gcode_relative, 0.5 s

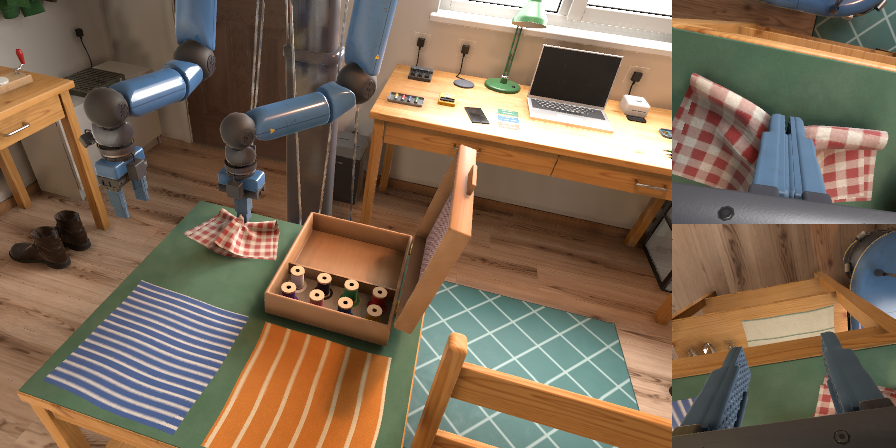R 481 -232 872, 0 0 -100, -100 0 0, 60. L 364 -21 816, 0 0 -100, 0 100 0, 3. Base. Camera 1122 377 1465, -77 -17 -62, -28 96 8

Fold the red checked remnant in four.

T2 G91 G1 X8.5 Y0.2 Z26.5 A0.0 B0.0 C0.0 S0.0
